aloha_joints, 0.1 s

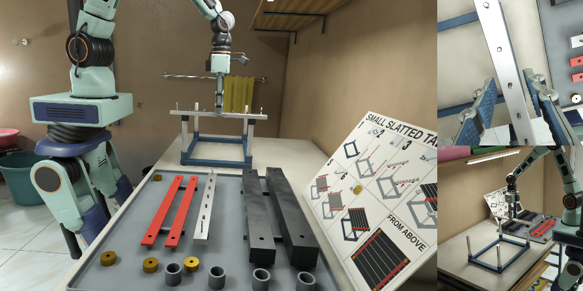R joints 16 20 29 117 -15 45 22, 446 59 220, 1 -1 -100, -1 -100 1, 41. Torso joints 418. Base. Camera 474 -890 362, -2 96 -28, 100 4 5
[0.286, 0.357, 0.504, 2.039, -0.253, 0.794, 0.380, 0.30, 0.418, 0.000, 0.000, 0.000]

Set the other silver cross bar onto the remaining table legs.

[0.305, 0.327, 0.516, 2.018, -0.224, 0.845, 0.343, 0.30, 0.418, 0.000, 0.000, 0.000]
